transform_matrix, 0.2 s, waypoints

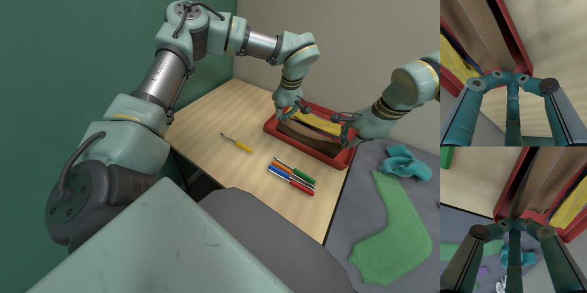R 591 -68 119, 23 1 -97, 97 -4 22, 0, tips 0 -8 148, 6 4 148, -5 5 148. L 594 160 109, 23 -2 -97, -97 -3 -23, 0, tips 0 6 146, 8 -5 145, -4 -4 146. Base. Camera 86 50 482, 49 41 -77, 64 -77 0
right matrix: 0.037 0.974 0.225 0.591 0.999 -0.041 0.014 -0.068 0.023 0.224 -0.974 0.119; gripper: 0.000; thumb: 0.000 -0.008 0.148; index: 0.006 0.004 0.148; middle: -0.005 0.005 0.148
left matrix: 0.026 -0.973 0.229 0.594 -0.999 -0.030 -0.015 0.160 0.022 -0.229 -0.973 0.109; gripper: 0.000; thumb: 0.000 0.006 0.146; index: 0.008 -0.005 0.145; middle: -0.004 -0.004 0.146
base: 0.000 0.000 0.000

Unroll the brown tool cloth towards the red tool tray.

right matrix: 0.037 0.979 0.199 0.581 0.999 -0.039 0.004 -0.068 0.011 0.199 -0.980 0.111; gripper: 0.010; thumb: 0.000 0.009 0.139; index: -0.013 -0.007 0.135; middle: 0.013 -0.008 0.134
left matrix: 0.026 -0.978 0.206 0.585 -1.000 -0.029 -0.009 0.160 0.015 -0.206 -0.978 0.102; gripper: 0.002; thumb: 0.000 -0.006 0.139; index: -0.006 0.004 0.136; middle: 0.013 0.007 0.134
